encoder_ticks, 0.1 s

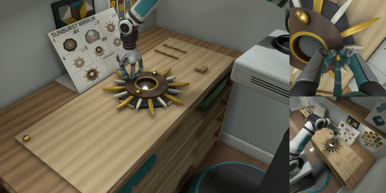R joints -20 59 81 0 40 48, 636 214 68, 0 0 -100, 88 -47 0, 19, tips 0 -16 148, 15 -5 147, 12 12 147, -11 16 147, -18 -6 146. Torso joints 788. Base. Camera -110 901 743, 54 -57 -62, -72 -69 1
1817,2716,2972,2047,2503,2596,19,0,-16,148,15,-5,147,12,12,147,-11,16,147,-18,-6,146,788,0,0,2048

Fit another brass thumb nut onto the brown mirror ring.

1820,2714,2976,2049,2496,2882,4,0,-2,141,-2,1,138,-2,0,137,0,0,138,-5,-1,139,788,0,0,2048
